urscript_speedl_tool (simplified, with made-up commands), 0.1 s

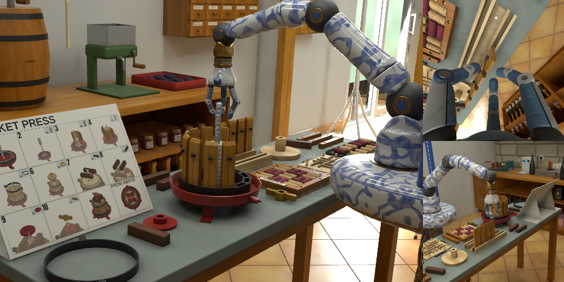R 45 385 1832, 0 100 -1, -76 0 65, 27, tips 0 -36 146, 12 7 147, -12 7 146. Base. Camera 572, 1 25 97, 100 -4 0

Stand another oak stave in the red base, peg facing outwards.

speedl(in_tool([0.004, -0.001, 0.008, 0.00, 0.00, 0.00]), a=5)
rq_move(211)
set_thumb([0.000, 0.014, 0.000])
set_index([-0.011, -0.005, -0.013])
set_middle([0.012, -0.007, -0.002])
set_base([0.000, 0.000, 0.00])
